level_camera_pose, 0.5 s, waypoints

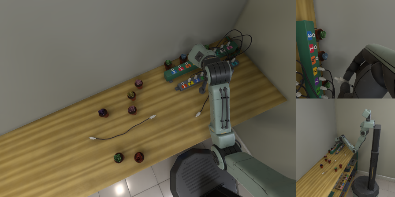R 211 611 446, 53 70 48, -69 2 73, 0, tips 22 41 129, 25 66 132, 8 54 76, -13 51 68. Base. Camera 840, -10 92 37, 99 11 0
R553653362553570548431502573000t500500500i500500500m500500500r500500500 B500500500

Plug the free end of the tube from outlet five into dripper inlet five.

R543658381574542552442502581000t502518490i504481488m500500502r500500502
